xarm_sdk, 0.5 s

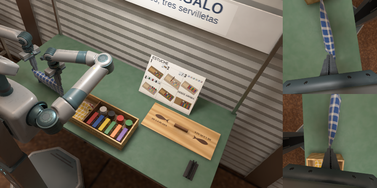R 408 54 152, 0 0 -100, 100 -9 0, 2. L 429 289 152, 0 0 -100, -100 9 0, 1. Base. Camera -308 -882 1390, 59 26 -77, 49 -87 8
right.set_servo_cartesian([408.0, 53.7, 151.5, -179.9, 0.0, 84.6])
right.set_gripper_position(14)
left.set_servo_cartesian([428.6, 288.7, 152.5, 179.8, -0.2, -95.3])
left.set_gripper_position(9)
base.move(0.0, 0.0, 0.0)

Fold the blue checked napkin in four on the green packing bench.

right.set_servo_cartesian([426.4, 85.1, 162.6, -178.7, -0.1, 72.0])
right.set_gripper_position(20)
left.set_servo_cartesian([498.7, 308.8, 164.1, 178.9, 0.3, -108.2])
left.set_gripper_position(17)
